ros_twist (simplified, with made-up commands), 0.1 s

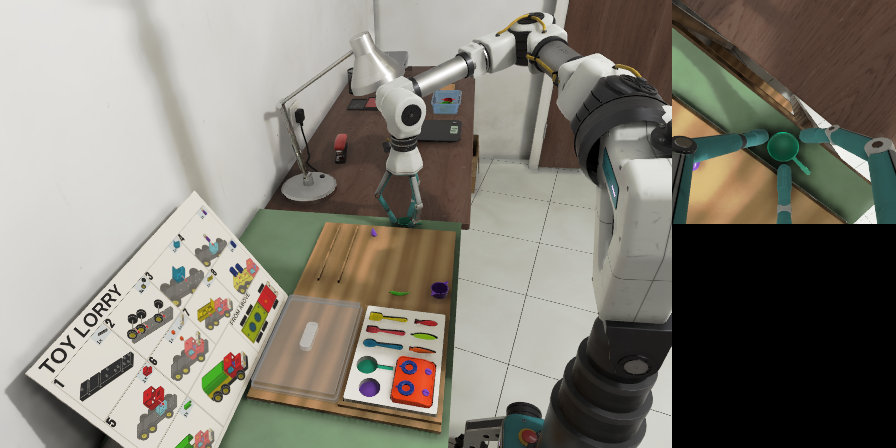R 436 -331 17, 0 0 -100, -98 -21 0, 39, tips 0 -26 199, 23 13 200, -22 13 199. Camera 255 610 699, 30 -76 -58, -95 -30 -9

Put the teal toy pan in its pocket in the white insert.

twist: {linear: {x: 0.000, y: 0.000, z: 0.000}, angular: {x: 0.00, y: 0.00, z: 0.00}}
gripper: {position: 0.032}
thumb: {thumb_x: 0.000, thumb_y: 0.041, thumb_z: 0.000}
index: {index_x: -0.050, index_y: -0.028, index_z: -0.001}
middle: {middle_x: 0.040, middle_y: -0.032, middle_z: 0.001}
